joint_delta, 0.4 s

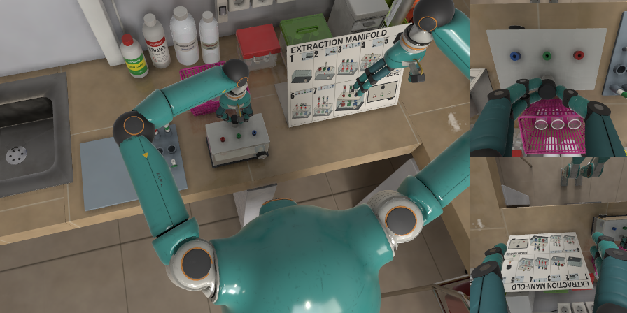R joints 133 94 -75 103 121 -115 -44, 386 -334 386, 0 1 -100, 0 100 1, 126, tips 0 -75 146, 12 74 147, -12 74 147. L joints 119 44 -87 90 -75 83 156, 502 35 154, 0 0 -100, 7 100 0, 19, tips 0 18 145, 12 -18 146, -12 -18 146. Torso joints 433. Base. Camera -47 169 1156, 38 -10 -92, -23 -97 1

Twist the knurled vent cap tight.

L476494536490480528079485t500488495i500508497m500510497
